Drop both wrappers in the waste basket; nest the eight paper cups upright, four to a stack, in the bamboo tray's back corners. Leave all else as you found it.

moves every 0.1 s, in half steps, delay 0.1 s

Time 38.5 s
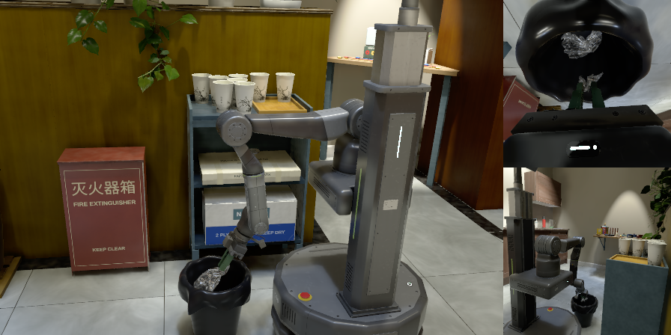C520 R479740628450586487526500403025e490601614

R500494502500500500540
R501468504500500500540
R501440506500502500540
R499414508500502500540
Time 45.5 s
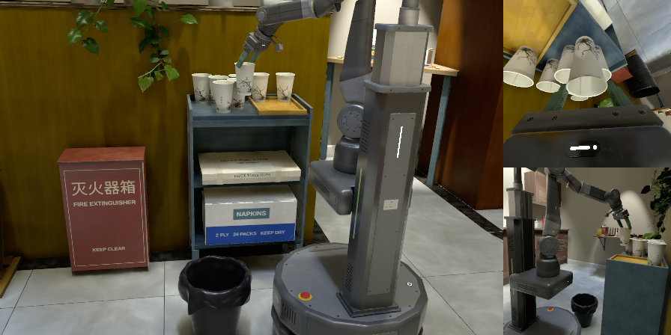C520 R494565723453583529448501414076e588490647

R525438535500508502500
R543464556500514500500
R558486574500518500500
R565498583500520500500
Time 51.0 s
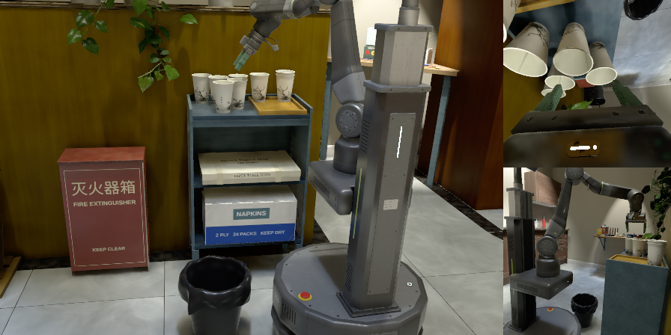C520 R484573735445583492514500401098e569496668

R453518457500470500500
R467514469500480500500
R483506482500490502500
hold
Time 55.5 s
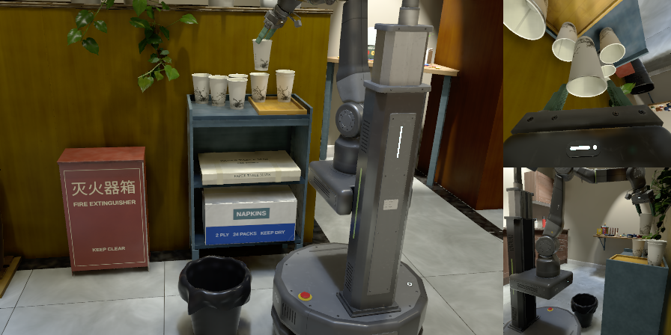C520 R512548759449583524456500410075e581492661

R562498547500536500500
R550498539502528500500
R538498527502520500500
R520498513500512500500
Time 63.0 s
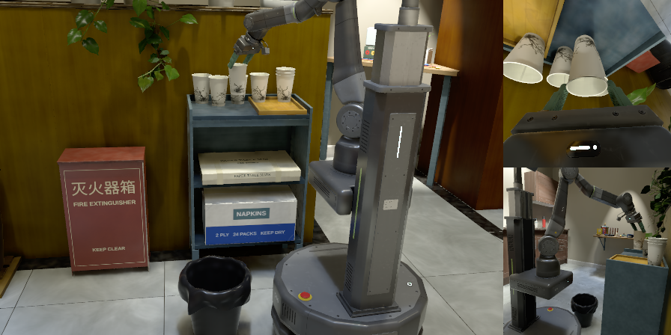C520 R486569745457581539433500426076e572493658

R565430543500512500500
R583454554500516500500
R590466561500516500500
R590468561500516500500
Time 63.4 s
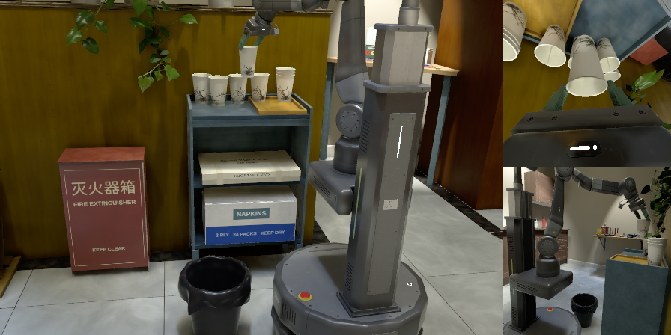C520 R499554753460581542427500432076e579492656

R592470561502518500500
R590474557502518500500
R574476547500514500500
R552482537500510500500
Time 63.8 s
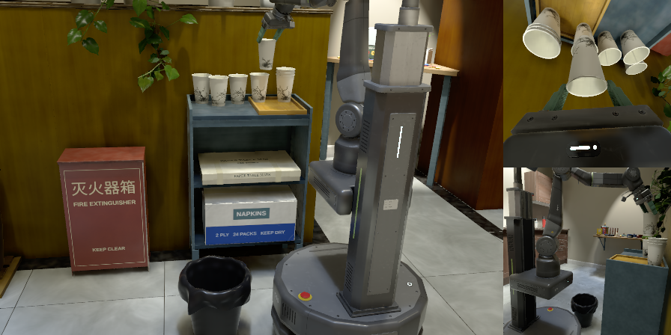C520 R520547768466581548418500442076e583492658

R527490518
R511496504
hold
hold
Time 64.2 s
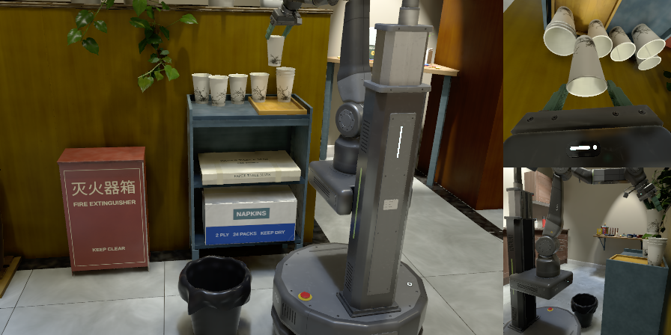C520 R525545771468581549417500445076e583492659

hold
hold
R500500498
hold
R500500498
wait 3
R522498515500502500500
R547500531
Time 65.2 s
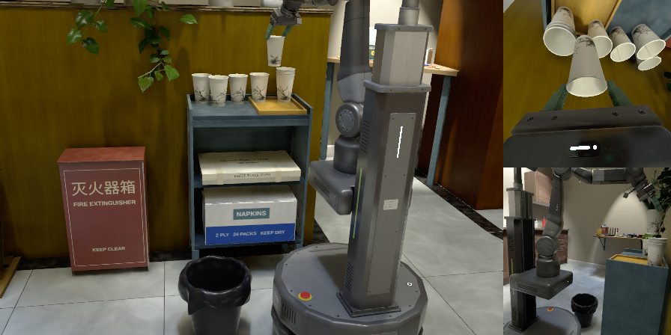C520 R525545771468581549417500445076e583492659

R559514540
R556528536
R538552525
R518574509
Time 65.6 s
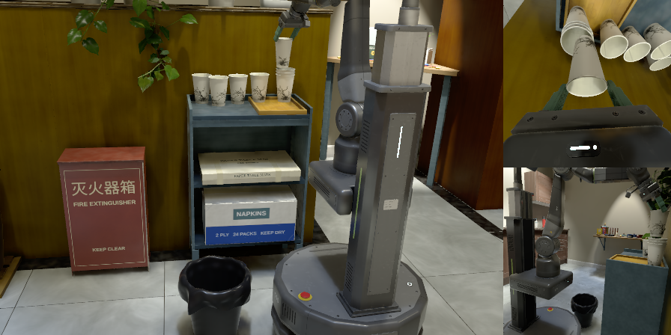C520 R537550779468581549416500445076e583493663

R504586501
R502582500
R502568498
R502552498
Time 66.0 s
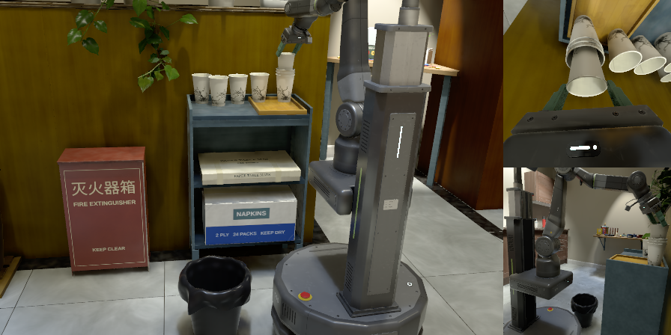C520 R538566780468581549416500445076e582493666

R502540498
R502532498500500500522
R502518498
hold
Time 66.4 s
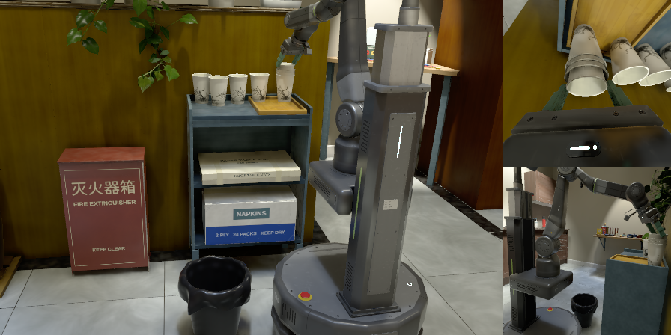C520 R538576780468581549416500445076e581494668

hold
hold
hold
hold
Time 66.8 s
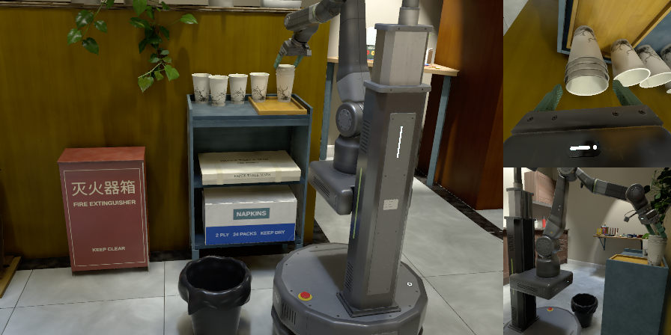C520 R538576780468581549416500445098e581494669

hold
R498474498
R491450497500498500500
R471442492500490500500
R448448488500480500500
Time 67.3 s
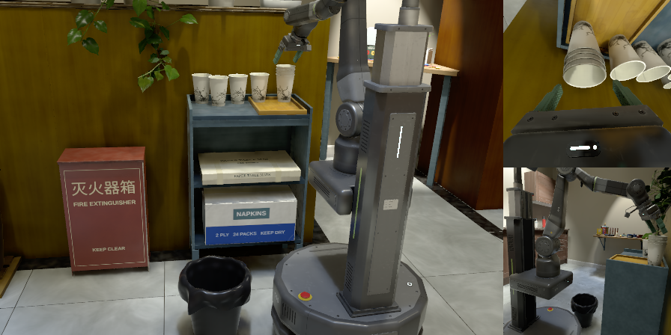C520 R535568780467581548418500443098e581494667

R425460485500472502500
R412474483500468502500
R406484480502466502500
R406490480502466502500
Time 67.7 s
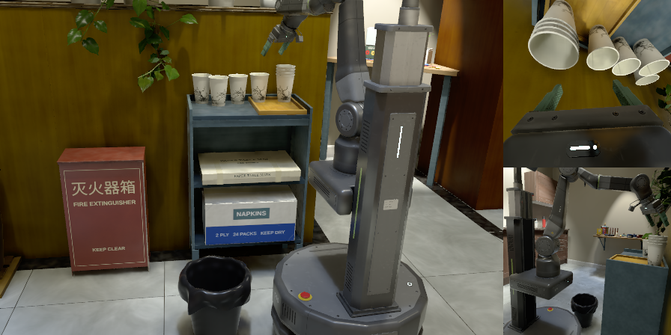C520 R517562776457581539433500426098e577495669

R408496480500466502500
R408504480500466502500
R410508479500466502500
R414512481500468502500
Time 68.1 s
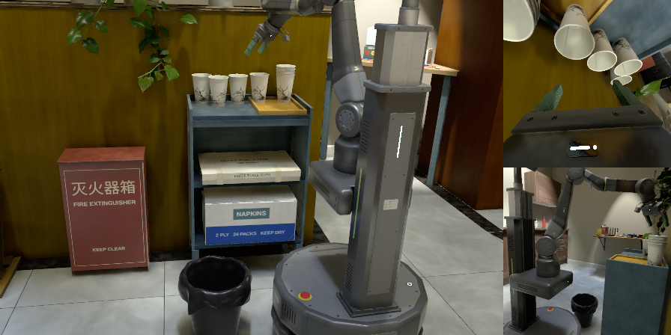C520 R499563773448581529451500413098e572497673

R431512484500474502500
R452508487502482502500
R474502492500490502500
hold
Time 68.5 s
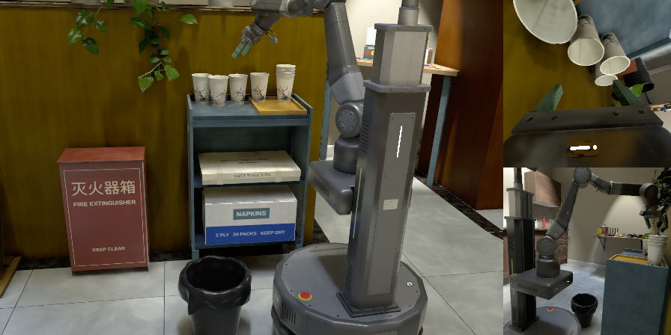C520 R486565770444580520467500406098e565500678

hold
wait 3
R504498497
R504496497
R504496499
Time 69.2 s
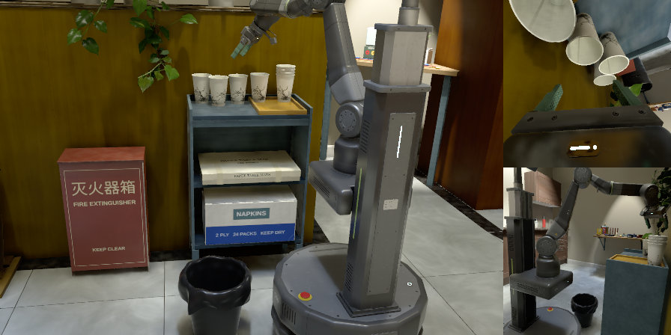C520 R485565770443580520467500406098e565500678

hold
hold
R502498498
R502510498
R502530498
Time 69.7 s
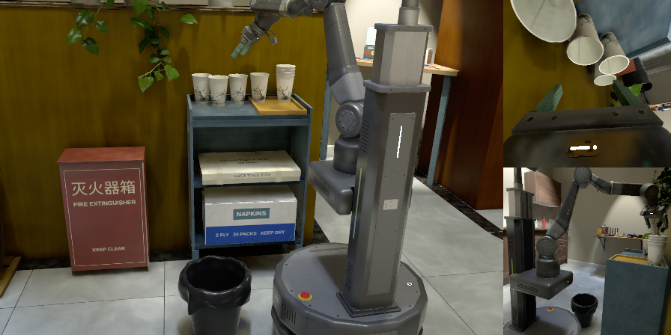C520 R486565770443580520467500406098e565500678

R502546498
R502552498
R504556497
R502556498502500500500
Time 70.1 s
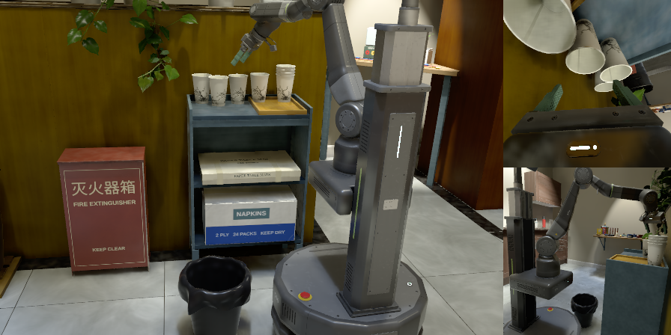C520 R486574770443580520467500406098e564501680

R502552498
R502546498
R504532497
R502514498
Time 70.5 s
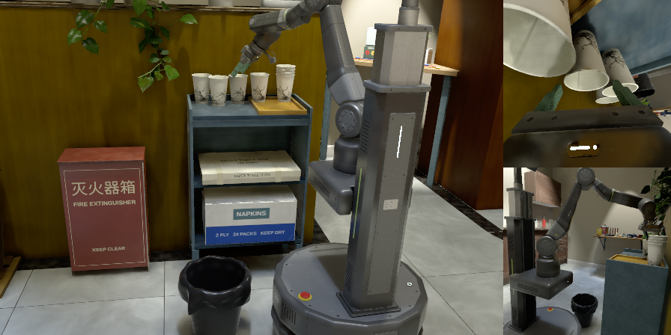C520 R486585770443580520467500406098e562503682

R502500498
hold
R502498500500500500477
hold
hold
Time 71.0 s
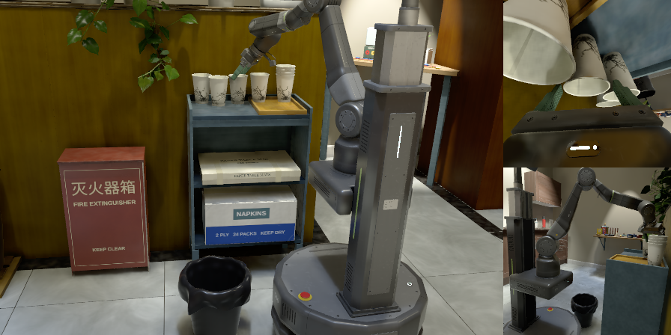C520 R486588770443580520467500406098e561503683

hold
hold
hold
R502496498
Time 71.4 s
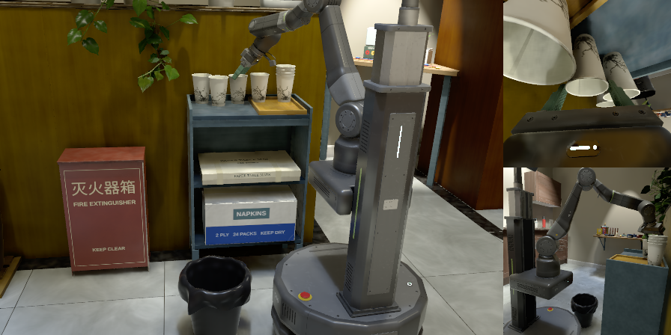C520 R486588770443580520467500406078e561503683

R502492498
R502476498
R502450498
R502422500
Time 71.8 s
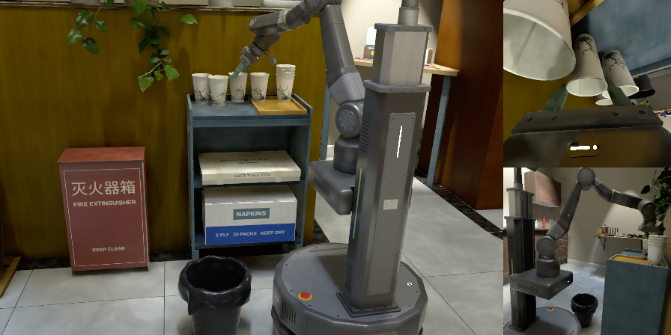C520 R486582769443580520467501406075e562502681

R502402498
R502392498
R502392498
R504408499500506500500
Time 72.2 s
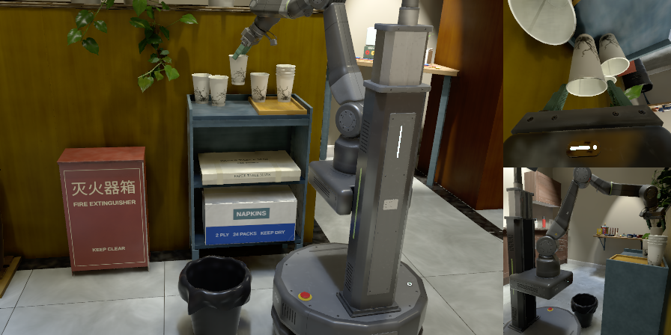C520 R486563769443580520467501406075e565500678

R506436501500516500500
R506464501500526502500
R506484501500534502500
R508496501500536500500
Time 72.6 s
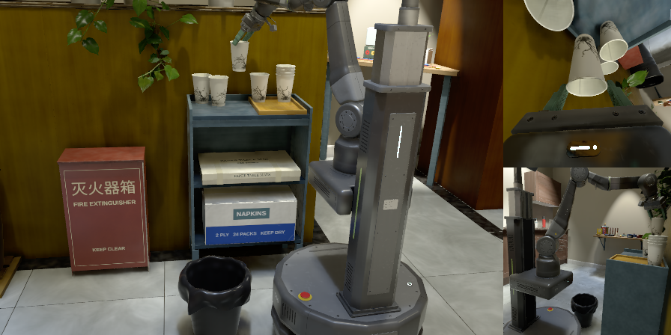C520 R487552770446580528454500411075e567499675

R510498502500538500500
R510498502500538502500
R512498502500538500500
R512500500500538500500
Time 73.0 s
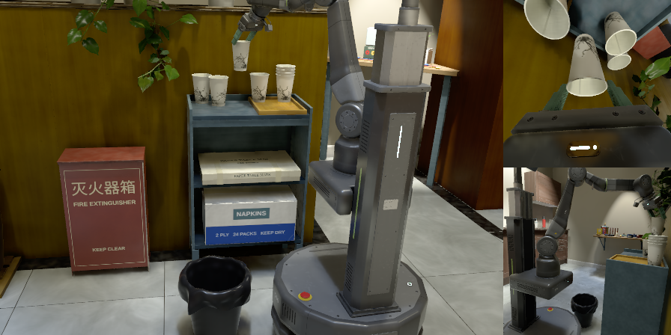C520 R489552771456580541431500428075e567497671

R512498500502538500500
R512498500500538500500
R512498500500538500500
R512500500500538500500
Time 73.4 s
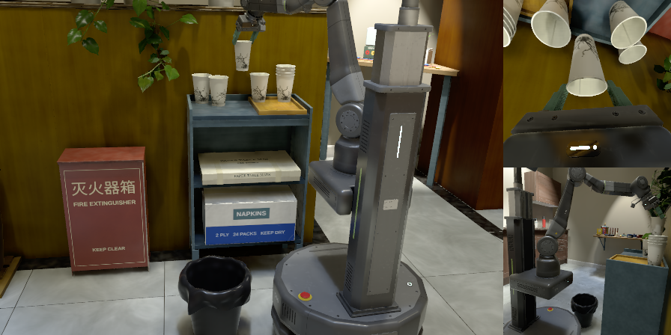C520 R491551771470580552413500450075e566497668

R512498500500540500500
R512498500500540500500
R514500500500538502500
R512498498500532502500
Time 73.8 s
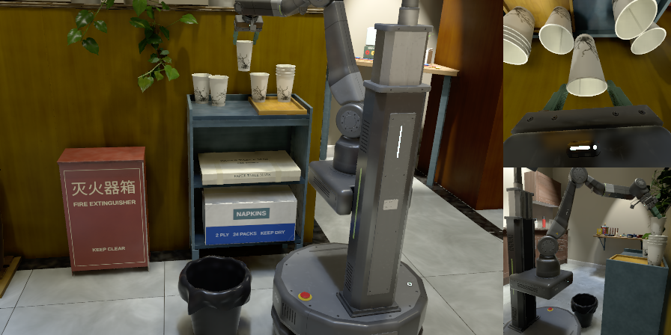C520 R493552771486580559403500477075e562498668

R510498499500526500500
R508498499500518500500
hold
hold
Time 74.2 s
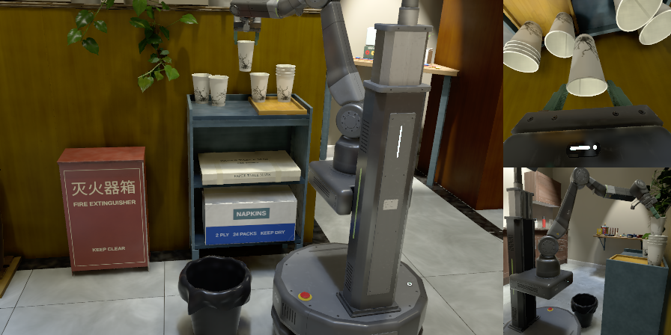C520 R494552771496580560400500494075e560499669

hold
R529498506
R556500512
R571510516500500500500
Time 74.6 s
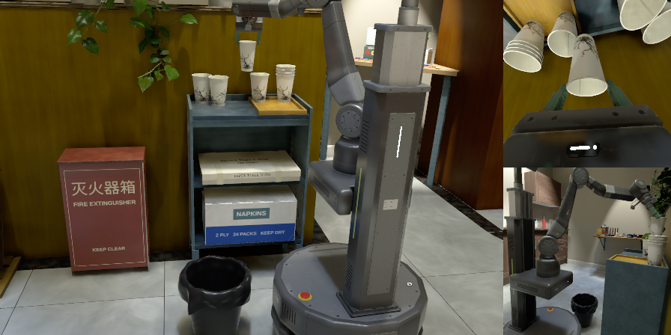C520 R498551772496580560400500494075e561499669

R567528514
R546552509
R523572505
R508584501
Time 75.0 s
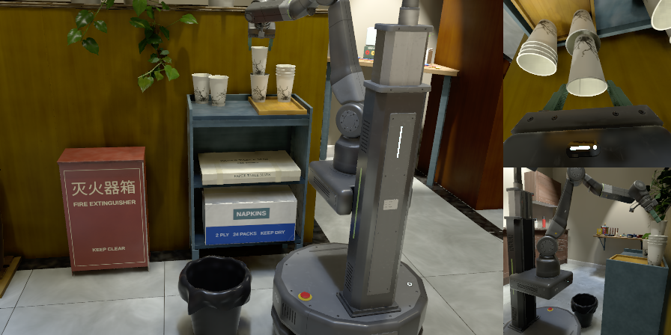C520 R510560775496580560400500494075e567497668

R504584499
R502568498
R502552498
R502540498
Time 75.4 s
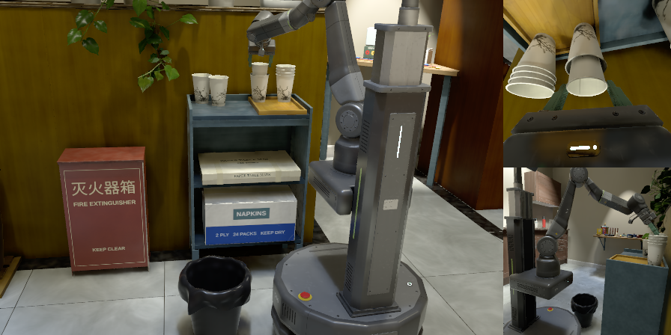C520 R510578775496580560400500494075e564498672

R502532500500500500522
R502518500
hold
R502498498
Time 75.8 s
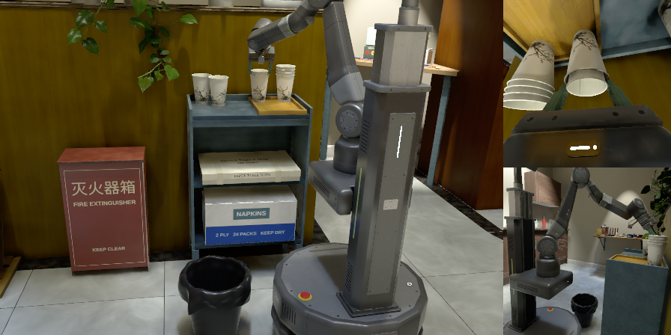C520 R510582775496580560400500494075e563499673

hold
hold
hold
hold
R500470498500498500500
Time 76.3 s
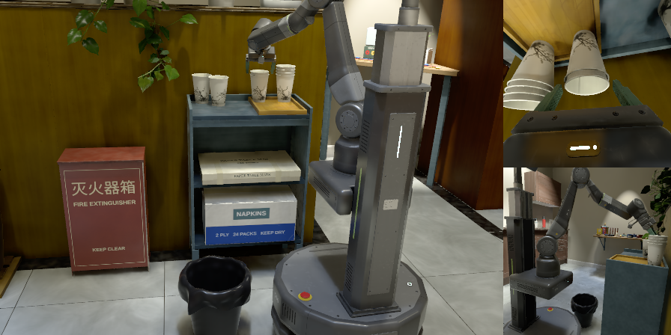C520 R510582775496580560400500494097e563499673

R493446495500496500500
R478444489502488500500
R463462483502478500500
R448478478500470500500
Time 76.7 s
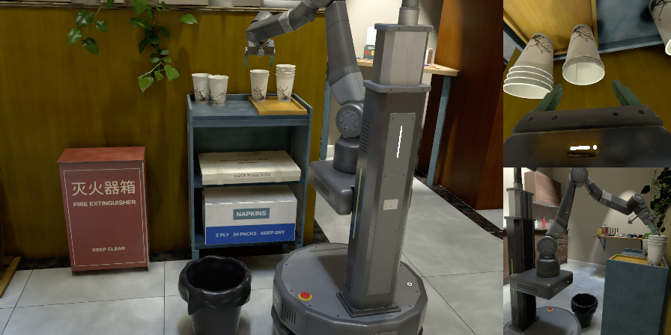C520 R508574774494580560401500490097e564498670

R439488473500464500500
R435494473500462500500
R435498471500462502500
R435504471500464502500
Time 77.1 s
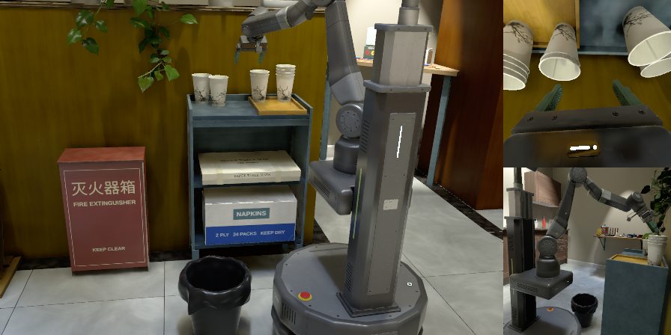C520 R495571769480580557406501465097e564498668

R437506471500464500500
R437510471500462500500
R437514471500462502500
R439518471500462502500
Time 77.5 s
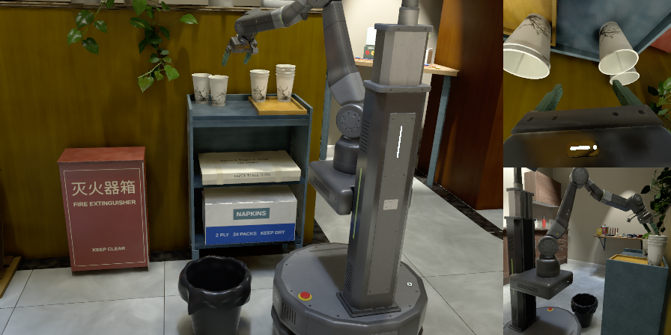C520 R481573763464579549419501441097e560499669

R441518470500464500500
R452516475500470500500
R465512481500478500500
R484504488
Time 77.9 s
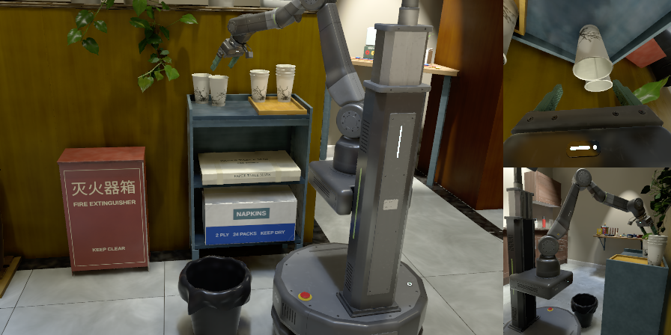C520 R468577757453579539437501422097e556501671

hold
R502496500
hold
R502502500
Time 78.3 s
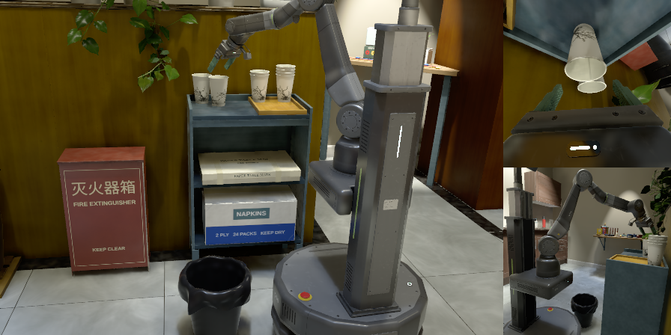C520 R465578756451579537441501419097e555502671

R504518499
R504536499
R502542500498500502500
R502538500
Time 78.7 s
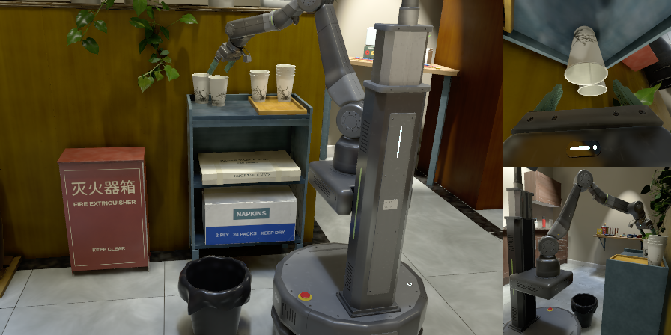C520 R466582756451579536441501419097e554502672

R502520500
R504506499
hold
R502498498500502500478
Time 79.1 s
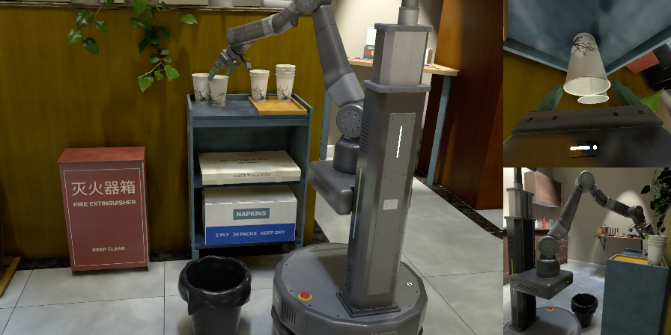C520 R465587756451579536441500419097e552503673

R502498498
hold
hold
hold
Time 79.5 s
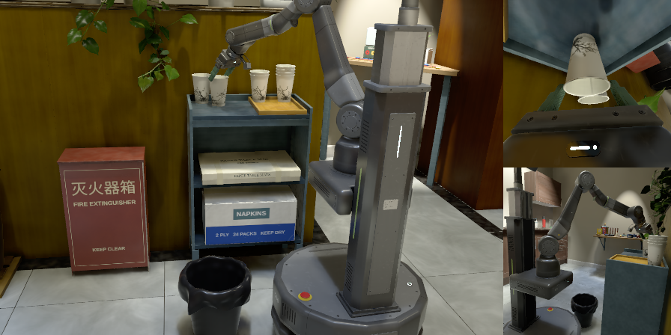C520 R466587756451579536440500420083e552503673

hold
hold
R502494500
R502486500
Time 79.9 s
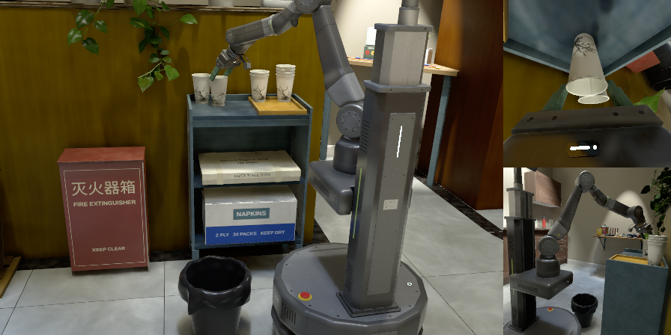C520 R466587756451579536440500420076e552503673

R502464500
R502442498
R504418497
R506400499
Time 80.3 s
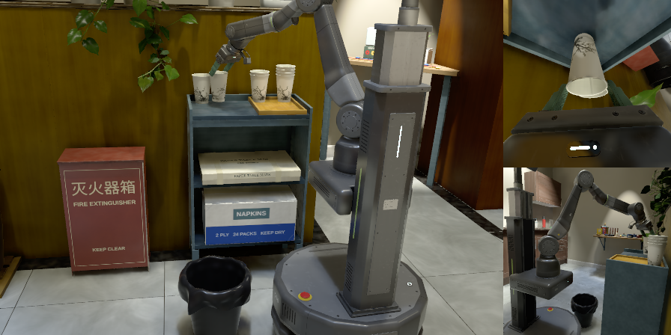C520 R465581757451579536440500420076e554502672

R519398505
R536406513500502500500
R560426521500504500500
R579446529500506500500
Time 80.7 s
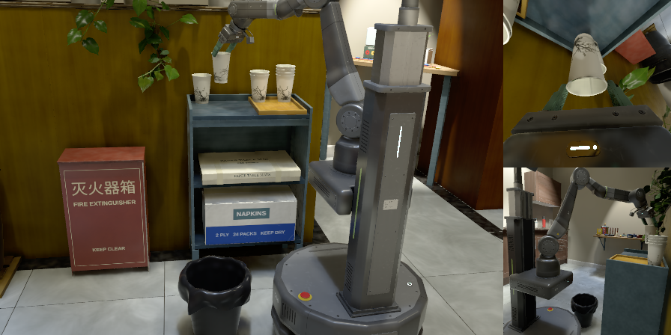C520 R469560758451579537440500420076e560499669

R592460535500508500500
R592468535500508500500
R575474527500506500500
R555482518500504500500
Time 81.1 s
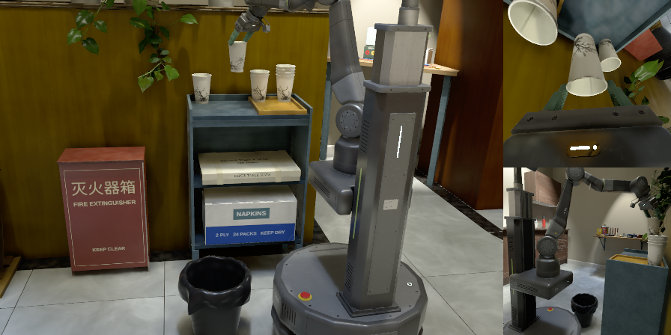C520 R487551765453579539436499423076e569496667

R530490510
hold
hold
hold
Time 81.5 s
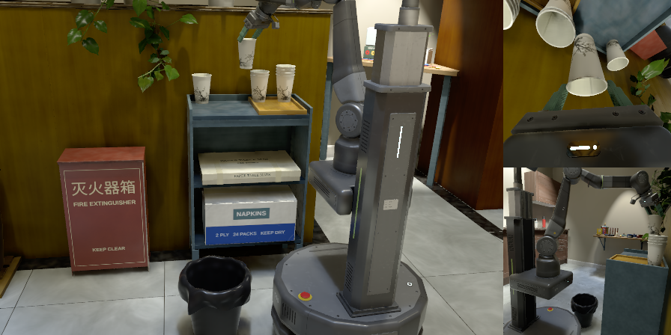C520 R494548768454579540434499424076e572495667

R502498498500502500500
hold
R515498506
R541498518502500500500
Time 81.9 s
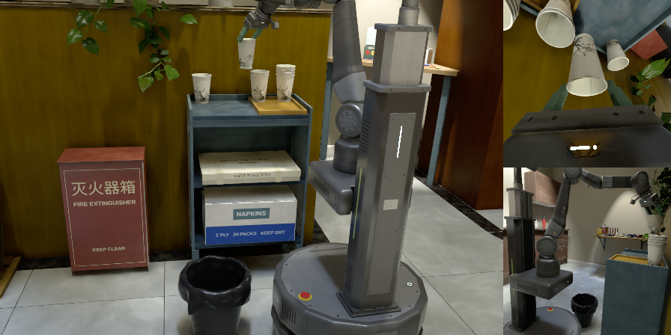C520 R494548768454579540434499425076e572495667

R561504527
R567516528
R556538524500502500500
R532562513
